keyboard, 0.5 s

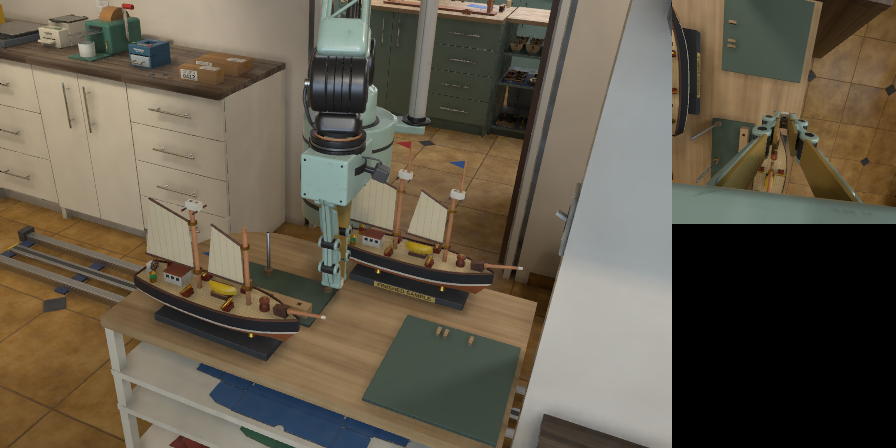R 24 601 899, 2 100 -2, -38 -1 -92, 14. Base. Camera 1635, 2 49 87, 100 -4 0

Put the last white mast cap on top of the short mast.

> a93 r55 w45 e2 x14
